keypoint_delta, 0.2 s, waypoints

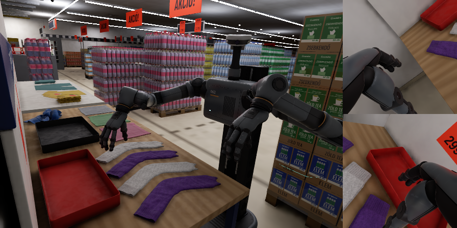R -220 387 809, 0 100 0, -43 0 -90, 96, tips 17 -8 124, 29 104 124, 6 105 125, -18 103 121. L 226 280 575, 1 100 0, 81 -1 59, 96, tips 17 8 124, 29 -104 124, 6 -105 125, -18 -103 121. Base. Camera 537, 1 29 96, 100 -4 0

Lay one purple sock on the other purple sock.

R501509500497501493503501508t500503500i499495501m500495500r500496500 L464519518493501491501499507t500497500i499505501m500505500r500504500 B500500500
